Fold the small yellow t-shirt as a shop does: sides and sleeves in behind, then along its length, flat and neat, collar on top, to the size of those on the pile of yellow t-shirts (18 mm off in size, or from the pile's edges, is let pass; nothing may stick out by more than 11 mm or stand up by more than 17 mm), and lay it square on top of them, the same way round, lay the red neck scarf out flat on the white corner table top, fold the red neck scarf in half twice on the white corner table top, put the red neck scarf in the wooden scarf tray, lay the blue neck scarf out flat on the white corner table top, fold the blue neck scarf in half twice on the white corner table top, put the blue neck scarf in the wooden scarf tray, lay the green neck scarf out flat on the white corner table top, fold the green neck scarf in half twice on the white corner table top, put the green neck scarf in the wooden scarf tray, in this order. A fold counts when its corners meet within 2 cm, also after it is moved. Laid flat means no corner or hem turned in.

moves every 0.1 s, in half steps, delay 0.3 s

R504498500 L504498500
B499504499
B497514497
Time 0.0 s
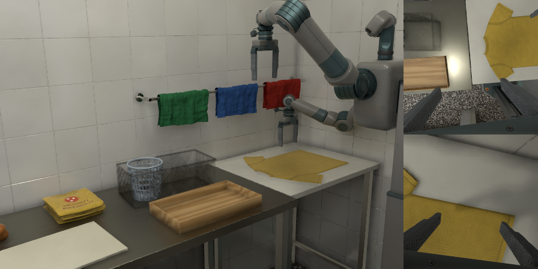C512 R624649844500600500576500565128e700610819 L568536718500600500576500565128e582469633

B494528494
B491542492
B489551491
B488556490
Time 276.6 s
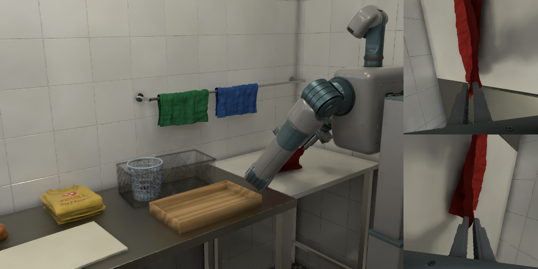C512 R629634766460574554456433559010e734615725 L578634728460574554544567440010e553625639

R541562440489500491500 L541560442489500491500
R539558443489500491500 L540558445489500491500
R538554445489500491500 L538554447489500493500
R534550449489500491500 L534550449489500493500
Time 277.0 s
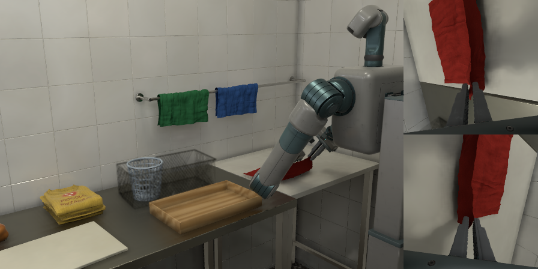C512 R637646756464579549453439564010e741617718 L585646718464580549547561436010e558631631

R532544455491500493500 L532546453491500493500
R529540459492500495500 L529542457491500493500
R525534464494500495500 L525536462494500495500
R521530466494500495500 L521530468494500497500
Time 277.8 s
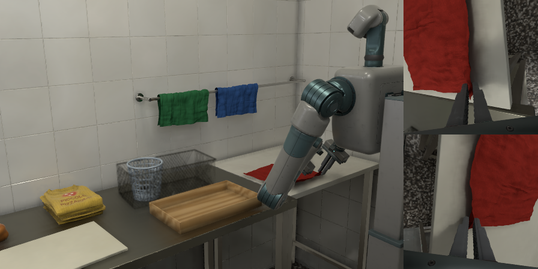C512 R646660742470586541449449569010e750618710 L595660704470586541551551431010e564638620

hold
hold
hold
hold
R500500498
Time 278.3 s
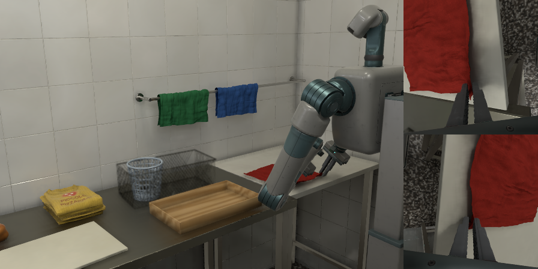C512 R647662741471587540448450570010e750618709 L596661703470587540551550430010e564638619

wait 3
L500498500e493498507
Le472484520
Le447468537
L500500498e430454548
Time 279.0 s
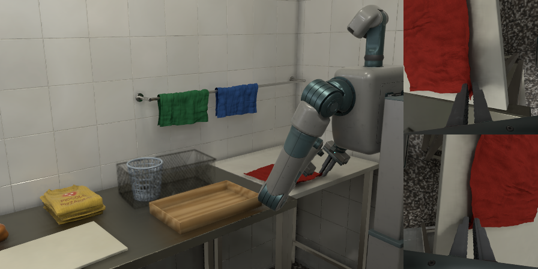C512 R647662741471587540448450570010e750618709 L596661703470587540551550430010e564638619

Le424446555
Le427440558
L500498496e431436560
Le435432562
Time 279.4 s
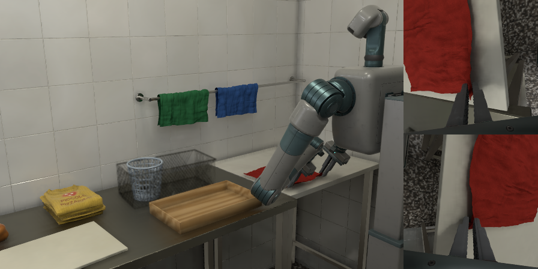C512 R647662741471587540448450570010e750618709 L596661704470586540551550431010e558634624

Le441428563
Le445426565
Le451422564
Le455420566
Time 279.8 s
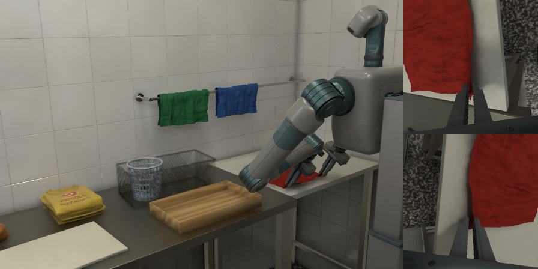C512 R647662741471587540448450570010e750618709 L597661703470586541551551431010e547625633

Le461416567
Le468412569
Le474410568
Le482406570
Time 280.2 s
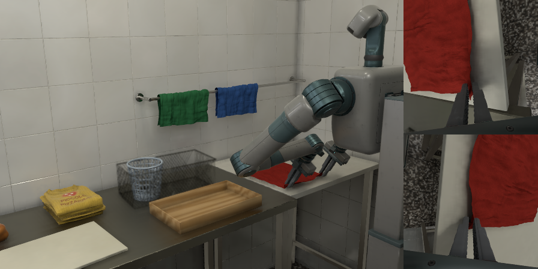C512 R647662741471587540448450570010e750618709 L596661703470586541551550431010e539613643

Le487410565
hold
Le496462526
hold
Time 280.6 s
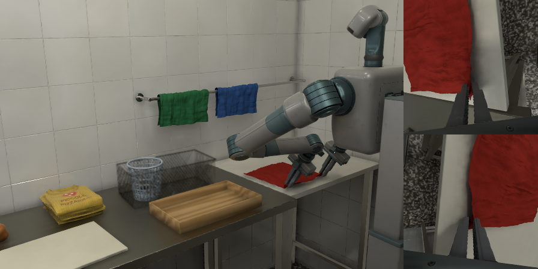C512 R647662741471587540448450570010e751618709 L596662703470586541551550431010e535599655

hold
hold
R500498498500500502510 L500498498500500500510
R498496500500500502504 L500498498502500500504
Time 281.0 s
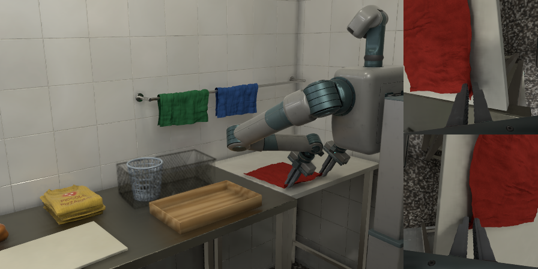C512 R647662741471587540448450570010e751618709 L596661703470587540552550430010e534591661

R498496500500500500512 L498496500
R496494502 L496496502
R494494504 L494494504500500500508
hold
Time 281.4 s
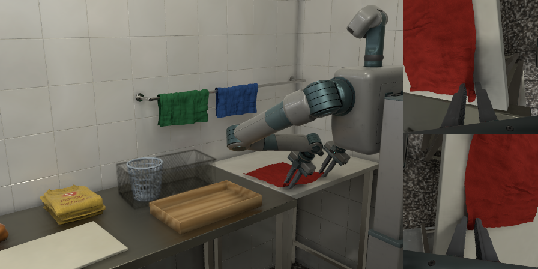C512 R647662741470587540449450570015e751618709 L596661703470587540552550430014e534590661

R498494500 L498494500500500500506
R505486490 L503488490
R510476481502500500506 L510478481500500500504
R516466475 L514466477
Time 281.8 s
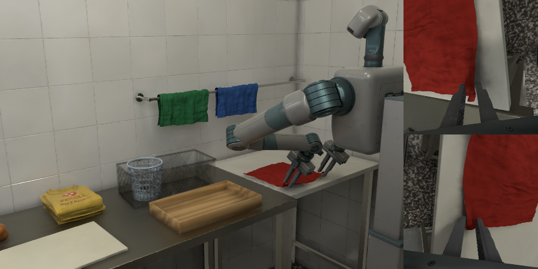C512 R647661742470587540448450570022e750618710 L596661704470587540552550430024e534590661

R516458477 L516458477
R507454489498500498500 L505454488498500498500
R494454502494500497503 L494454501496500496503
R483450517492500495500 L481450516492500495500
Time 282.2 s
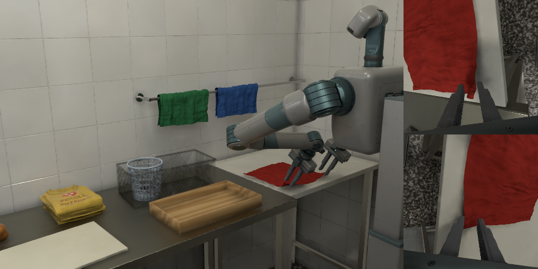C512 R648658740470587540448450569028e751617710 L597657702470587540552550430028e534590661

R474444526489500491500 L474444526489500493500
R469440535487500491500 L469440533487500491500
R465436541487500489500 L463438539487500489500e457432496
R460436548487500489500e418466581 L460438546487500489500
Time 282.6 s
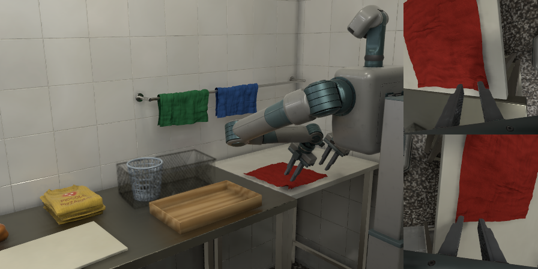C512 R648651740471588538448452571031e748616714 L597651702472588538552548429031e533586662

R456436554487500489503e424442595 L454438552487500489503
R453438558487500491500e430420600 L451440558487500489500
R451442562487500491500e436408598 L447442563487500489500
R449446564487500491500e439404589 L447446565487500491500
